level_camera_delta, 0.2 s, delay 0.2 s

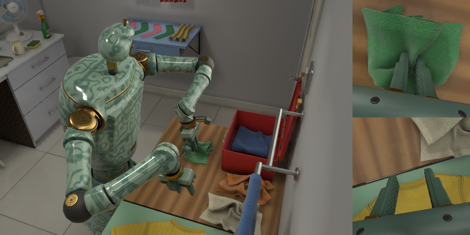R -2 874 714, 28 95 16, 90 -20 -39, 39. L 51 995 1062, 23 97 -10, -36 -1 -93, 10. Base. Camera 1026, -2 61 79, 100 4 0

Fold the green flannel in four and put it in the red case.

R501500500500500500500 L501508502501500501510 B500500500
